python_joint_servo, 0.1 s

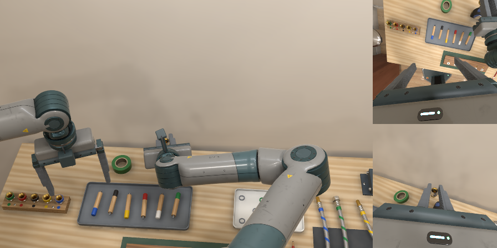R joints 81 52 -100 119 14 -71 -84, 728 -282 125, 86 -8 -50, -12 -99 -4, 24. L joints 110 13 -92 101 -70 89 -93, 522 -35 278, 0 0 -100, 0 -100 0, 128. Torso joints 695. Camera -281 -185 1310, 66 -11 -74, -24 -97 -7
right.servo_j([1.406, 0.901, -1.747, 2.078, 0.241, -1.239, -1.467])
right.gripper.move(0.024)
left.servo_j([1.922, 0.219, -1.610, 1.755, -1.229, 1.547, -1.616])
left.gripper.move(0.128)
torso.move(0.695)

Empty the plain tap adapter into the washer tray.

right.servo_j([1.371, 1.054, -1.742, 2.204, 0.186, -1.244, -1.416])
right.gripper.move(0.019)
